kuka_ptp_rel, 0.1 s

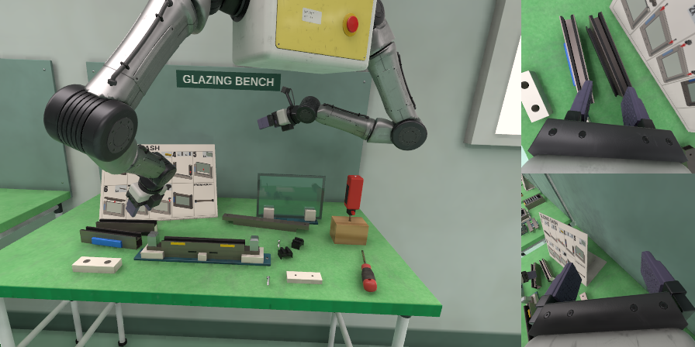R joints -20 31 -33 139 -18 -41 -148, 329 -116 366, 85 40 -34, 42 -91 0, 94. L joints -27 38 -21 107 -17 -53 -101, 279 371 116, 52 28 -81, 50 -87 2, 47. Torso joints 682. Base. Camera -591 440 455, 84 -48 -26, -49 -87 4

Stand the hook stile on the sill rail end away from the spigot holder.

L: PTP_REL {A1 1.29, A2 -2.76, A3 0.57, A4 -1.43, A5 -2.20, A6 -2.23, A7 1.69}
